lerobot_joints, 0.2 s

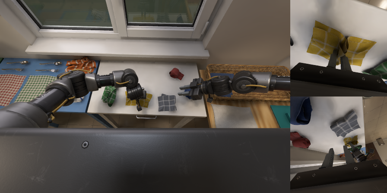R joints 70 58 -114 115 -14 -6 60, 442 -211 929, 25 65 -72, -93 37 0, 31. L joints 53 10 -89 88 -73 -54 157, 458 48 816, 32 -1 -95, 3 100 -1, 13. Torso joints 864. Base. Head 0 64. Camera 111 0 1538, 44 0 -90, 0 -100 0
{"right_j1.pos": 70.3, "right_j2.pos": 58.4, "right_j3.pos": -113.7, "right_j4.pos": 114.7, "right_j5.pos": -14.0, "right_j6.pos": -6.4, "right_j7.pos": 60.0, "right_grip.pos": 28, "left_j1.pos": 52.5, "left_j2.pos": 10.0, "left_j3.pos": -89.3, "left_j4.pos": 88.4, "left_j5.pos": -72.7, "left_j6.pos": -54.2, "left_j7.pos": 157.4, "left_grip.pos": 12, "t1.pos": 863.9, "forward.pos": 0.0, "left.pos": 0.0, "turn_left.pos": 0.0, "pan.pos": 0.1, "tilt.pos": 64.2}

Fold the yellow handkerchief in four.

{"right_j1.pos": 70.3, "right_j2.pos": 58.3, "right_j3.pos": -113.6, "right_j4.pos": 114.5, "right_j5.pos": -14.1, "right_j6.pos": -6.3, "right_j7.pos": 60.1, "right_grip.pos": 28, "left_j1.pos": 52.3, "left_j2.pos": 10.0, "left_j3.pos": -89.6, "left_j4.pos": 87.6, "left_j5.pos": -71.6, "left_j6.pos": -53.8, "left_j7.pos": 156.3, "left_grip.pos": 9, "t1.pos": 863.6, "forward.pos": 0.0, "left.pos": 0.0, "turn_left.pos": 0.0, "pan.pos": 0.0, "tilt.pos": 64.2}
